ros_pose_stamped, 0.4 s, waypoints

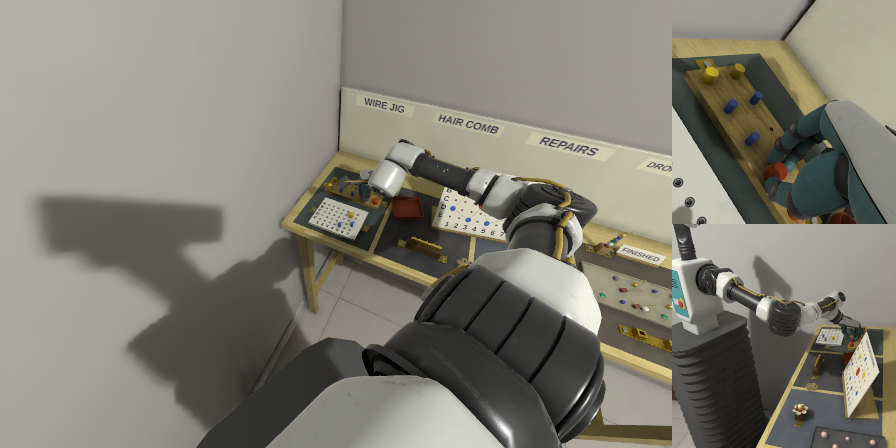R 445 -513 881, 11 -8 -99, 80 -58 14, 11, tips 15 33 124, 24 59 126, 6 59 125, -10 40 63, -21 39 57. Base. Head -40 49. Camera 70 -56 1436, 47 -42 -77, -64 -76 2
pose: {position: {x: 0.4445, y: -0.5130, z: 0.8813}, orientation: {x: 0.889, y: 0.452, z: 0.031, w: 0.064}}
gripper: {position: 0.0111}
thumb: {thumb_x: 0.0154, thumb_y: 0.0330, thumb_z: 0.1241}
index: {index_x: 0.0240, index_y: 0.0591, index_z: 0.1255}
middle: {middle_x: 0.0063, middle_y: 0.0591, middle_z: 0.1253}
ring: {ring_x: -0.0099, ring_y: 0.0403, ring_z: 0.0630}
little: {little_x: -0.0208, little_y: 0.0388, little_z: 0.0571}
base: {forward: 0.0000, left: 0.0000, turn_left: 0.000}
head: {pan: -0.701, tilt: 0.849}

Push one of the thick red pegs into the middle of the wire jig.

pose: {position: {x: 0.4439, y: -0.5077, z: 0.9019}, orientation: {x: 0.887, y: 0.456, z: 0.030, w: 0.063}}
gripper: {position: 0.0000}
thumb: {thumb_x: 0.0163, thumb_y: 0.0443, thumb_z: 0.1203}
index: {index_x: 0.0230, index_y: 0.0531, index_z: 0.1233}
middle: {middle_x: 0.0056, middle_y: 0.0534, middle_z: 0.1225}
ring: {ring_x: -0.0099, ring_y: 0.0404, ring_z: 0.0593}
little: {little_x: -0.0207, little_y: 0.0395, little_z: 0.0535}
head: {pan: -0.690, tilt: 0.850}
